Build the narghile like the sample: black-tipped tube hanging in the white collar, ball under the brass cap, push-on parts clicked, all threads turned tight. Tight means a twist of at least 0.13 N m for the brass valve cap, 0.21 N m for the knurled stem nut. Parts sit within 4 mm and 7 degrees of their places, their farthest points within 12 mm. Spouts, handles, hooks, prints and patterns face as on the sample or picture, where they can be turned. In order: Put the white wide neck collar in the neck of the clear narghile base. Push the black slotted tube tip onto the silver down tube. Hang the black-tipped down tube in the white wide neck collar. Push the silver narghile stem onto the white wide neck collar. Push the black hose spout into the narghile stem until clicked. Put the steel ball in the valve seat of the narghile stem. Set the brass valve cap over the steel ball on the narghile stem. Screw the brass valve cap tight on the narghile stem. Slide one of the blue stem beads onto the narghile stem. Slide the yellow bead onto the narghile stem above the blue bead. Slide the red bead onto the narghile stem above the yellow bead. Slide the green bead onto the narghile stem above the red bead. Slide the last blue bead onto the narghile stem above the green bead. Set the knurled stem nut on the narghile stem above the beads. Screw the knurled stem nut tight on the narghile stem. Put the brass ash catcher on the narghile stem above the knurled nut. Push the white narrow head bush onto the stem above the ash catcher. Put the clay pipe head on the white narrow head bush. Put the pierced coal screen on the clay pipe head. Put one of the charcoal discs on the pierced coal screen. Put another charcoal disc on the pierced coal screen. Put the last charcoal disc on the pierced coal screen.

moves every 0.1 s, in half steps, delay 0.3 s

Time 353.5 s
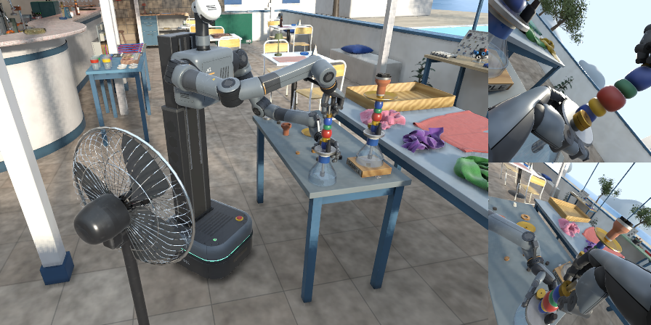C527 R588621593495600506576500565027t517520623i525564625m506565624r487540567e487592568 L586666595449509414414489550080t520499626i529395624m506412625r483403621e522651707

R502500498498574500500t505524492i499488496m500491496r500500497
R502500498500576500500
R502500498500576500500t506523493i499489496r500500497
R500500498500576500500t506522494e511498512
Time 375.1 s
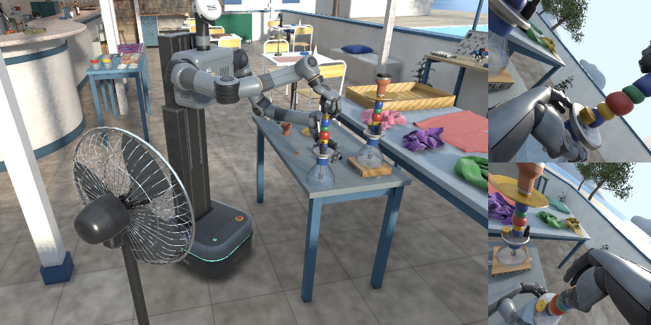C527 R588621591505600506581500441017t517530624i525563624m506564625r487540567e483589564 L586667595449509414414488550076t517499624i528407625m506407625r483408621e522651707

hold
Li500501500
Li500501499
hold
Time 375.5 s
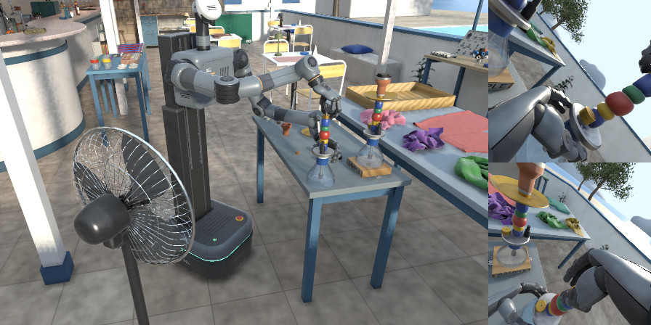C527 R588621592505600506581500441016t517530624i525563624m506564625r487540567e483589564 L586667595449509414414488550076t517499624i528407625m506407625r483408621e522651707

hold
Rr500501500
hold
hold
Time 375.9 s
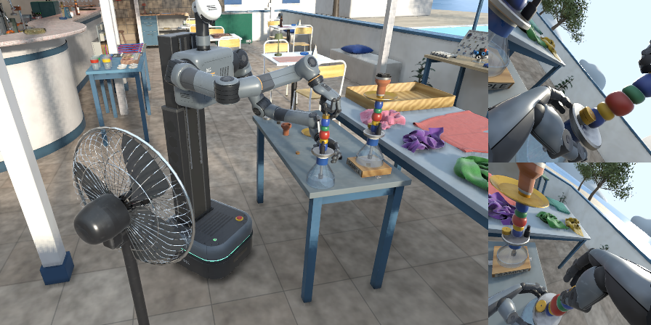C527 R588621592505600506581500442016t517530624i525563624m506564625r487540566e483589564 L586667595449509414414488550076t517499624i528407624m506407625r483408621e522651707

hold
Li500500501
Rr500499500
hold
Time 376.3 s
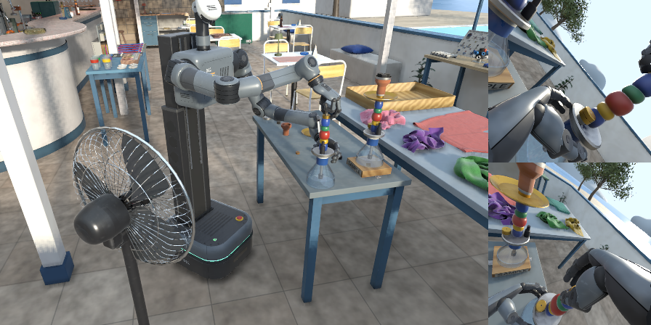C527 R588621592505600506581500442016t517530624i525563624m506564625r487541567e484589564 L586667595449509414414488550076t517499624i528407624m506407625r483408621e522651707

hold
Rm500499499 Li500501500
Rt500498500i500502500m500500499
Rt500493500i501508500m500507499
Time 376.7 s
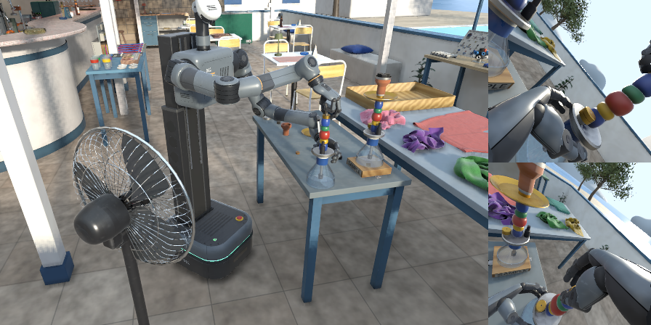C527 R588621592505600506581500442017t517530624i525563624m506564625r487540567e484589564 L586667595449509414414488550076t517499624i528407625m506407625r483408621e522651707

Rt500490500i501510500m500511499
Rt500492500m500509500 Li500501500
R500500504500496500500
R500500504500472500500m500500501
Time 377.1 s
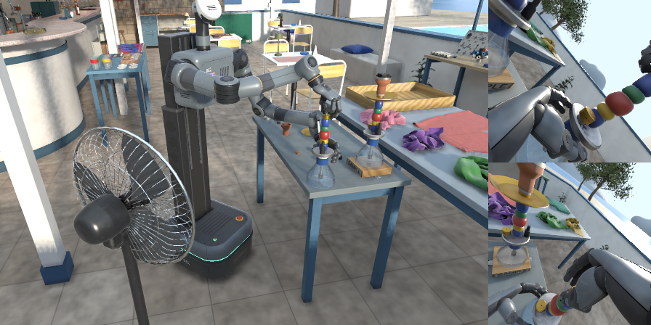C527 R588621592505600506581500442020t517528624i525565624m506565624r487540567e484589564 L586667595449509414414488550076t517499624i528407625m506407625r483408621e522651707

R500500504500440502500
R502500502500420502500
R502500502502412500500
R502498502502408498500 Li500502501
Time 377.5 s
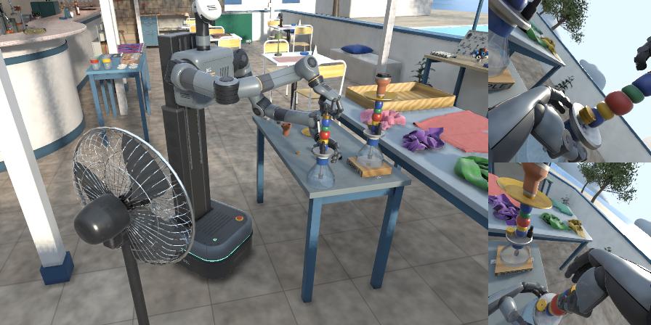C527 R588621592504600506586500449036t517521624i526573624m506574624r487540566e482589562 L587667595449509414414488550076t517499624i528407625m506407625r483408621e522651707

R500498504500406498500t500502500i500499500m500498500
R500498502500412500500t500506500i499493500m500495500 Li500502500
R502498500500420500500i499490500m500495500 Li500503500
R502500498502446498500i500496500m500495500 L500500500
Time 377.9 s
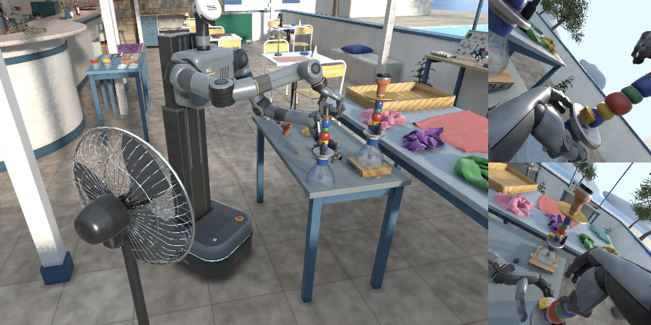C527 R588621592499600507599500511036t517521624i526573624m506573625r487540567e479590559 L586667595449509414414488550076t517499624i528407625m506407625r483408621e522651707

Rt498506500i500496500m500495500
Ri500498500m500496500
R498500496498502502500t498505499m500497500 Li500504500
R500500496498522502500t499508498i500497499m500496499
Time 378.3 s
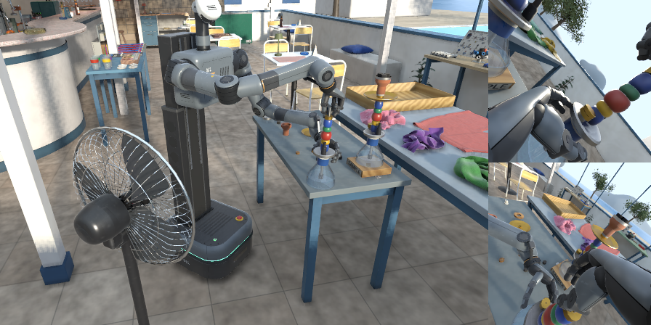C527 R588621593496600506578499562026t519524624i525565625m506568625r487540567e485589566 L587667595449509414414488550076t517499624i528406625m506407625r483408621e522651707

R502500496498546502500t499516495i499493498m500493497r500500498e475494471
R500502494498562500500t500519494i499491497m500491496r500500497
R498500494498570500500t499513495r500500497
R496502498500574500500t498491503i500505502m500505502r500500502
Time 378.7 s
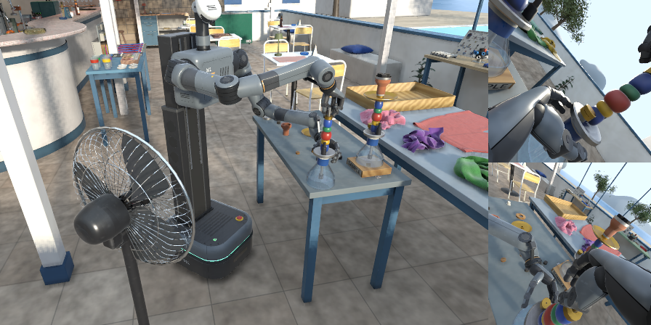C527 R588621593496600506581499558018t519529624i525563624m506563624r487540567e484589565 L587667595449509414414488550076t517499624i528408625m506407625r483408621e522651707

R498500500500574500500
R498500500500574500500 Li500500501
R498500500498572500500 Li500499501
R496502502498570502500m500501501 Li500499500
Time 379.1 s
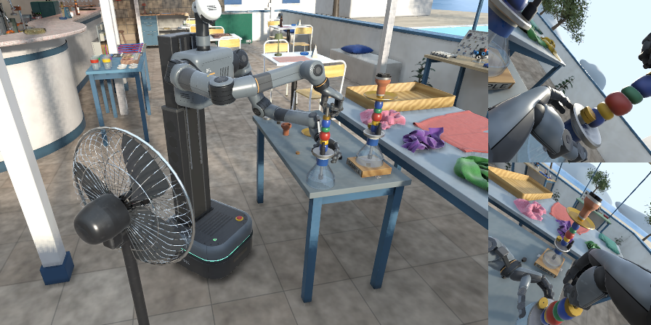C527 R588621592499600507599500511000t518543619i524557623m506556621r487540564e479588559 L587667595449509414414488550075t517499624i528409625m506407625r483408621e522651708

R496500502500564500500
R498500502500542500500t500499500 Li500499500
R498502502 Li500499500
R498502502500504500500
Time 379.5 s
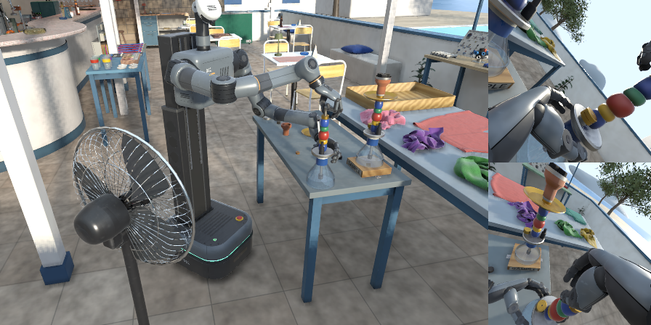C527 R588621592503600506593500464015t517531623i525563625m506563624r487540567e481587561 L586667595449509414414488550075t517499624i528408625m506407625r483408621e522651707

hold
hold
hold
hold
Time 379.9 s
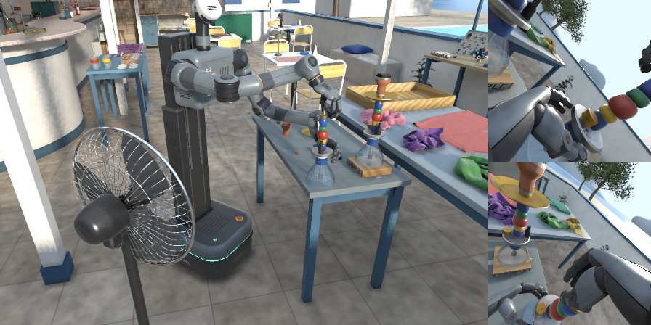C527 R588621592504600506581500442016t516530623i525563625m506563625r487540567e484587563 L586667595449509414414488550076t517499624i528408625m506407625r483408621e522651707

hold
hold
hold
Rt500497500i500504500m500503500
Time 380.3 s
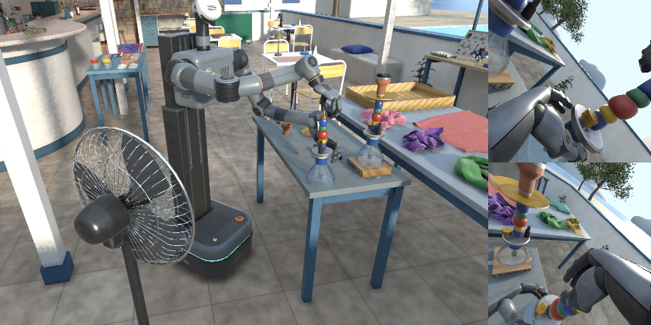C527 R588621592505600506581500442016t516530623i525563625m506563625r487540567e484587563 L586667595449509414414488550076t517499624i528408625m506407625r483408621e522651707

Rt500491500i501509500m500509500
Rt500491500i501510500m500509500
R498502502500494500500m500507500
R498502502500466500500i500503500
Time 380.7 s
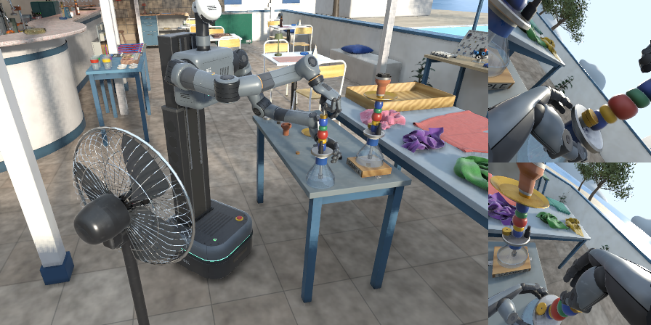C527 R588621592505600506581500442016t516530623i525563625m506563625r487540567e484587564 L586667595449509414414488550076t517499624i528408625m506407625r483408621e522651707

R498502502500436502500e477498475
R500502502502416502500
R500502502502408500500
R500500504502406498500
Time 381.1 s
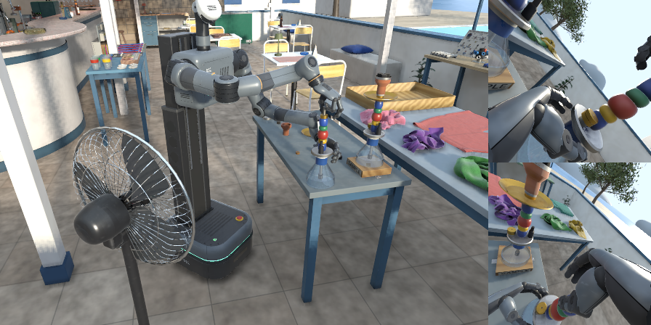C527 R588621592504600506587500451035t516521623i526573625m506573625r487540567e482588562 L587667595449509414414488550076t517499624i528408625m506407625r483408621e522651707

R502498504502408498500t500503500i500497500m500497500
R502498502502412498500t500505500i499494500m500494500
R502498500502424498500
R502498500502454500500t499505500i499494500m500494500 Li500501500
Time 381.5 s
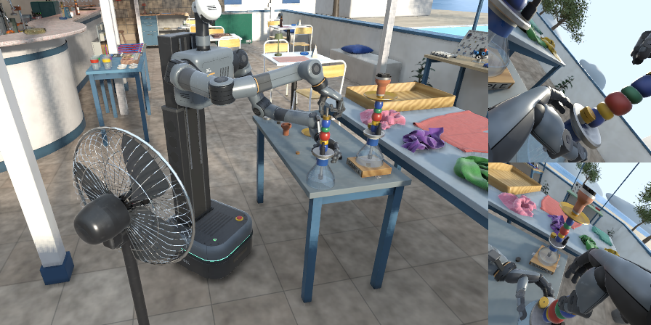C527 R588621592498600506599501515036t516521623i526573625m506573625r487540567e479588559 L586667595449509414414488550076t517499624i528407625m506407625r483408621e522651707

Rt499505500i500495500m500495500 Li500502500
R500500498 Li500503500
R500500496500506500500t498505500
R500500496500526500500t498503499i500498499m500498499
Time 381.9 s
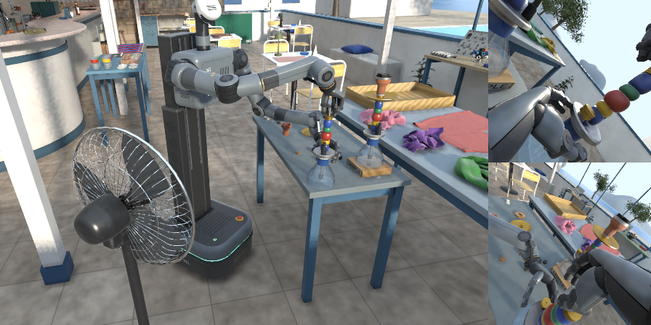C527 R588621593496600505578500562027t518524624i525567625m506567625r487540567e485588565 L587667595449509414414488550077t517499624i528405625m506407625r483408621e522651708

R500502496500550502500t499510497i500495498m500495498r500500498 Li500503500
R500500496500564502500t498503500i500500499m500500499r500501500e471494469 Li500503500
R500500496500570500500t497502500i500501500m500501500
R500500496498574500500i500503501m500503501r500500501
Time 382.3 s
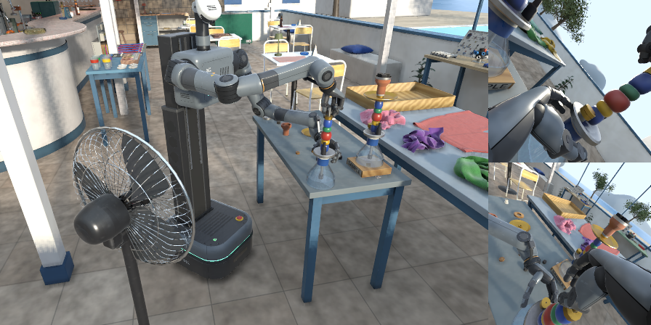C527 R588621593496600506582500557019t519527624i525563625m506563625r487540567e484588564 L587667595449509414414488550076t517499624i528406624m506407625r483408621e522651707

R498500498500574500500t497499501
R496500500500574500500t498498501 Li500500501
R496500502500572500500t500499500
R498500502498568500500
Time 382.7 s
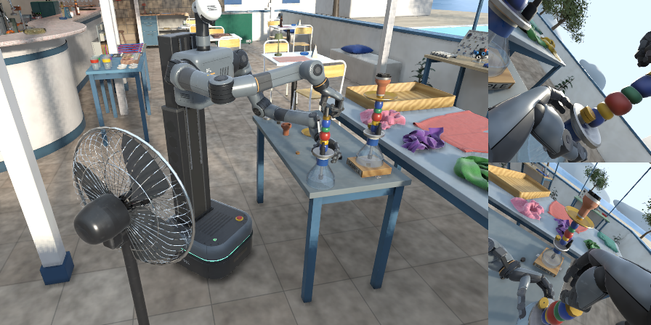C527 R588621592499600507600500508015t517532623i525563624m506563624r487541567e479587559 L587667595449509414414488550075t517499624i528408624m506407625r483408621e522651708

R498502502498560500500 Li500499500
R498502504500538500500t501500500e513490515
hold
R496502500
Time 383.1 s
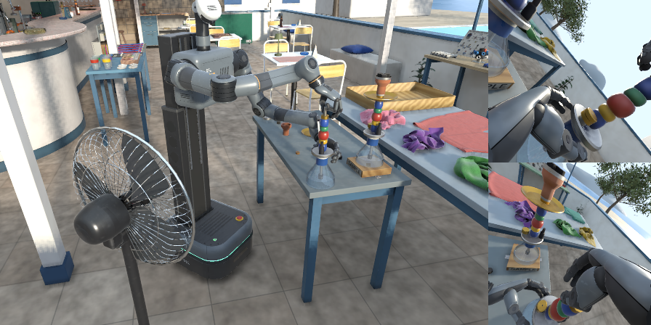C527 R588621592503600506590500456017t516530624i525564624m506563624r487541567e481586561 L586667595449509414414488550075t517499624i528408625m506407625r483408621e522651707

Rr500499500
hold
hold
hold
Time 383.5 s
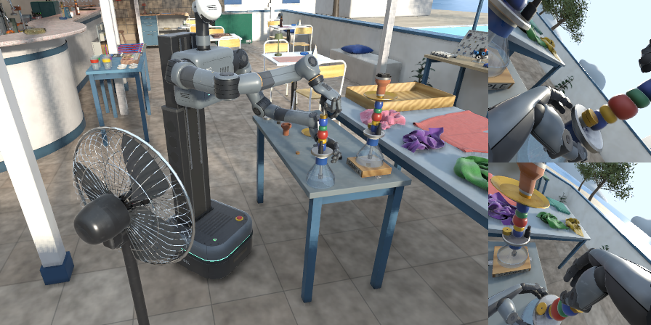C527 R588621592504600506581500442017t517530624i525564624m506563624r487541567e483585563 L586667595449509414414488550076t517499624i528407625m506407625r483408621e522651707

hold
hold
Rr500499501
hold
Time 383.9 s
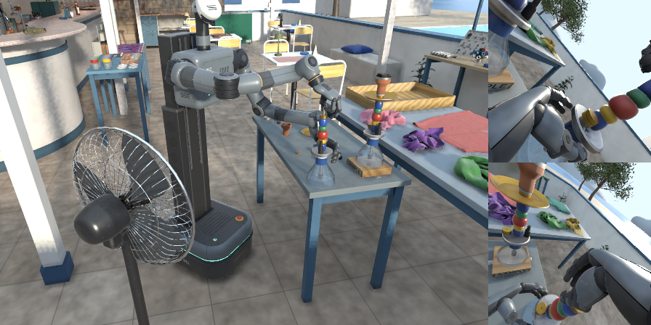C527 R588621592504600506581500442017t517530624i525564624m506563624r487540566e483585563 L586667595449509414414488550076t517499624i528407625m506407625r483408621e522651707

hold
hold
hold
Rt500499500i500501500m500501500
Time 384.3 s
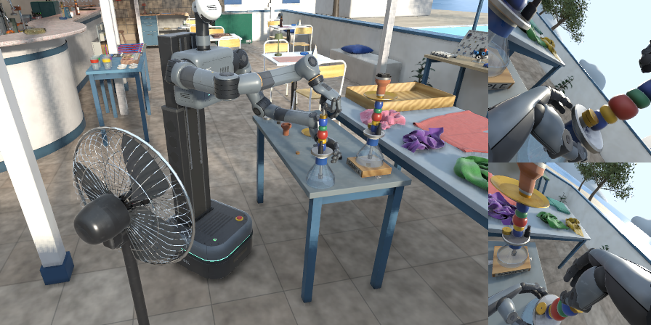C527 R588621592504600506581500442017t517530624i525564624m506563624r487540567e483585563 L586667595449509414414488550076t517499624i528407625m506407625r483408621e522651707

Rt500493500i501507500m500507500
Rt500490500i501509500m500510500
R498504504500494500500m500508500
R500504504500466500500
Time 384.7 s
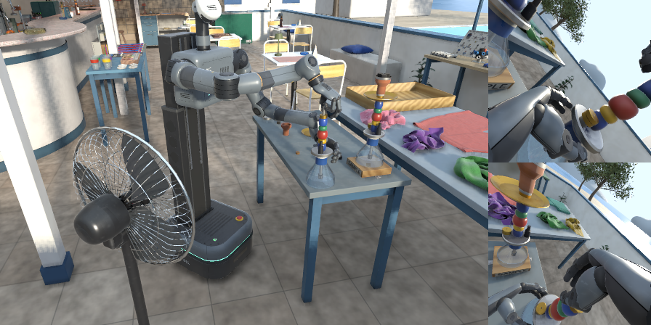C527 R588621592504600506581500442017t517530624i525564624m506563624r487540567e483585563 L586667595449509414414488550076t517499624i528407625m506407625r483408621e522651707

R500504502502436500500
R500502502502418500500
R500502502502408500500
R500500504502406500500
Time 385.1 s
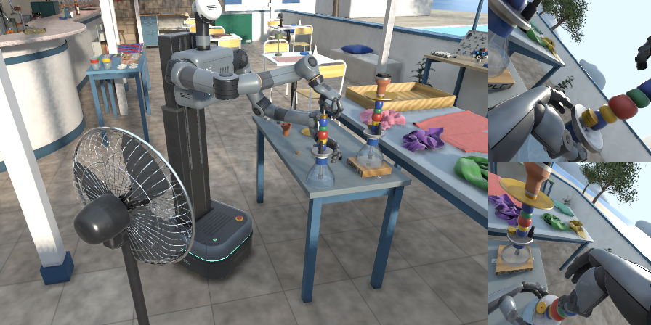C527 R588621592504600505584500446034t517521624i526572624m506572624r487540567e482585562 L587667595449509414414488550076t517499624i528407625m506407625r483408621e522651707

R500498506502408500500t500505500i500498500m500497500
R502496504502412498500t500507500i499492500m500495500r500501499
R502498500502422498500i500496500
R502500498502454500500t499507499i500496500m500495500 Li500502500
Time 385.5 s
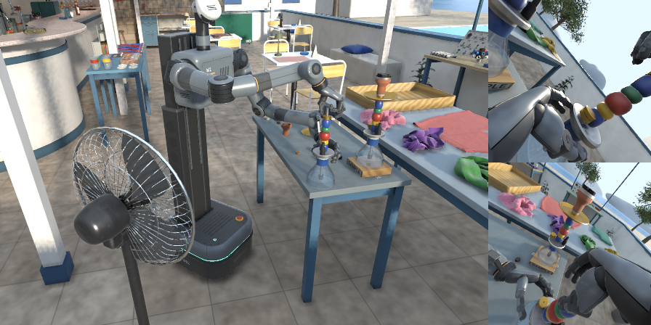C527 R588621592498600506599501514036t517521624i526573624m506573624r487540567e479587559 L586667595449509414414488550076t517499624i528407625m506407625r483408621e522651707

Rt499506499i500496500m500495500
Li500503500
R500498498500504500500t499510498i500496499m500496499r500500499 Li500503500
R500500498500526500500t500524492i499490497m500490496r500500497
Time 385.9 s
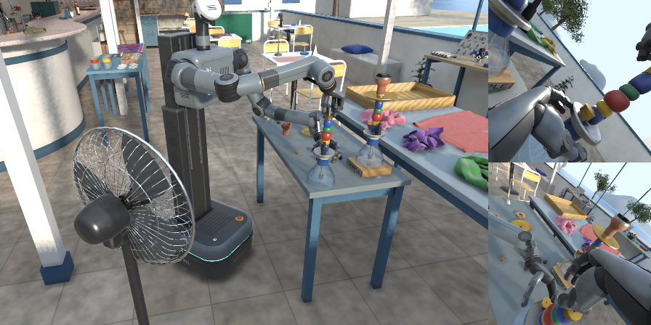C527 R588621593496600505578500563026t518525624i525567624m506568624r487540566e485587565 L587667595449509414414488550077t517499624i528405625m506407625r483408621e522651707

R500502496500550500500t502533486i499484494m500485493 Li500503500
R498502496500566500500t501523490i499488496m500488495r500500497
R498500498500572500500t498484506i501506503m500507504r500500503e477490475
R498498500500572500500
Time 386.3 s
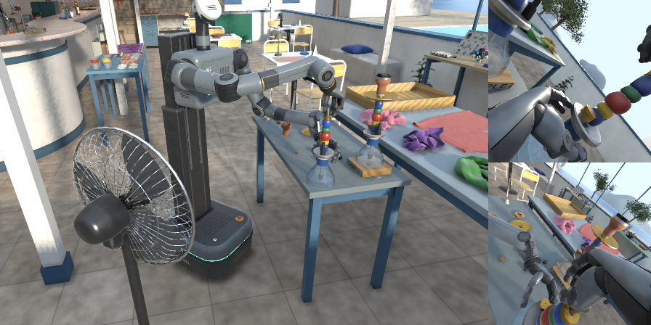C527 R588621593496600505582500557009t519536622i525561623m506561623r487541565e484587564 L586667595449509414414488550075t517499624i528408625m506407625r483408621e522651707

R498498502500572500500
R498500500500574500500i500503500m500504501r500500501
R498500498500574500500e517488513 Li500500501
R496502500500570500500t500499500
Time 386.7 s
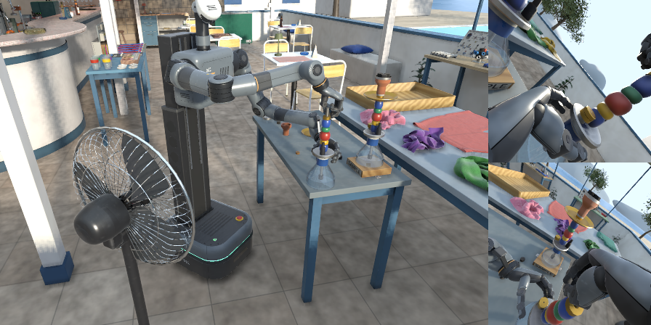C527 R588621592500600507600500509005t517538622i525561624m506559624r487540566e479586558 L587667595449509414414488550075t517499624i528408624m506407625r483408621e522651707

R496502502500560500500r500499500 Li500499500
R498502502500536500500
R498502502500514500500
R498502502 Li500499500
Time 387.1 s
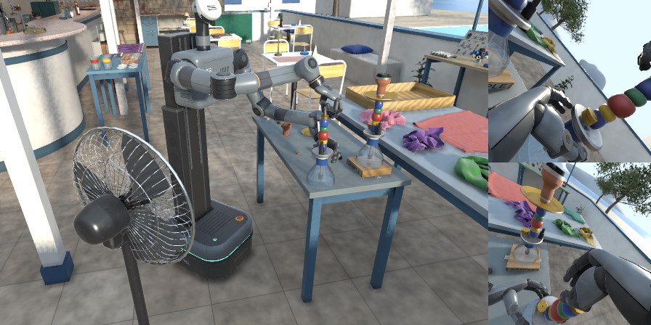C527 R588621592504600506590500456016t517531624i525563624m506563625r487541567e481584561 L586667595449509414414488550075t517499624i528408625m506407625r483408621e522651707

Rr500499501
hold
hold
R498502502r500499501
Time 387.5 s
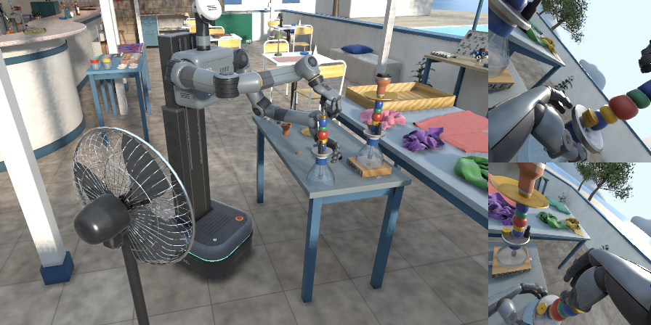C527 R588621592505600506581499442016t517530624i525564624m506563625r487541566e483584563 L587667595449509414414488550075t517499624i528408625m506407625r483408621e522651707

hold
Lt500507500i501493500m500493500r499492500
Lt500512498i501488499m500487500r499487500
L502500500t500516495i502484496m500483497r499485498
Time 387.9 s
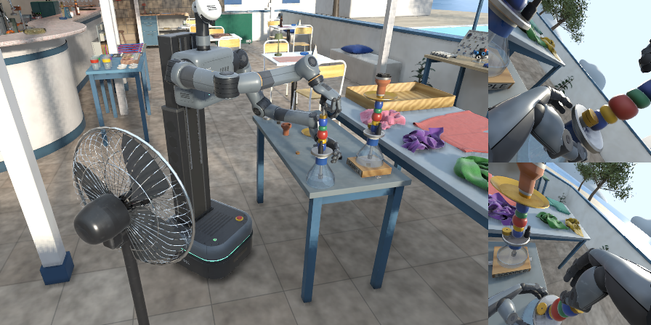C527 R588621592505600506581499442016t517530624i525564624m506563625r487540567e483584563 L586667595449509414414488550076t517499624i528407625m506407625r483408621e522651707

L506500498r499488497
L508498496
L508500496t500503499
R500504502 L506500496
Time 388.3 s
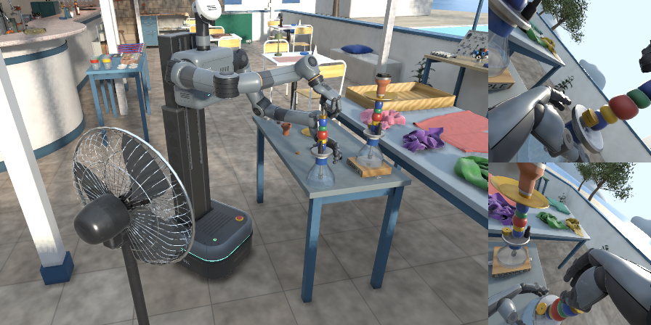C527 R588621592505600506581499442016t517530624i525564624m506563625r487540567e483584563 L587667595449509414414488550096t517510623i529395624m506395625r482396621e522651707

R504504498500500502500
R508504496
R508504498
R508504498
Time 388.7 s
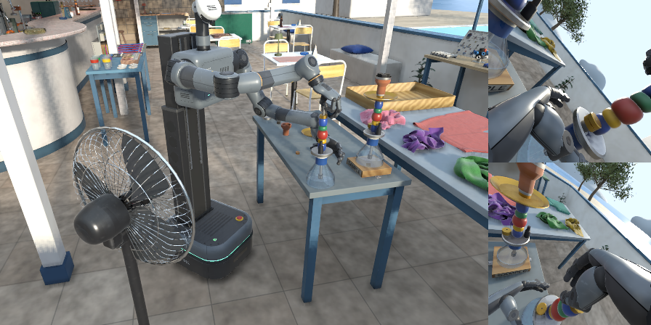C527 R588621592505600506581499442016t517530624i525564624m506563625r487540567e483584563 L588667594449509414414488550096t517517620i530390621m506389622r482389619e523650706

R508504496
R508504496r500499500 L498496500
R508504496 L500494500
R508504498 L500492502
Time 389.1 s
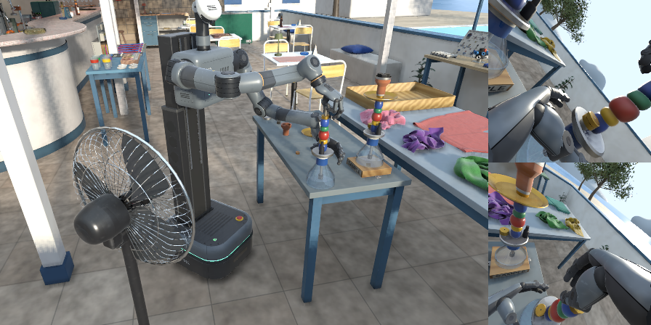C527 R590621590504600505581500442017t517530624i525564624m506563625r487540567e484584564 L588667594449509414414488550096t517517620i530390621m506389622r482389619e523650706

R508504496 L500490502
R508502496r500501500 L500492500
hold
hold
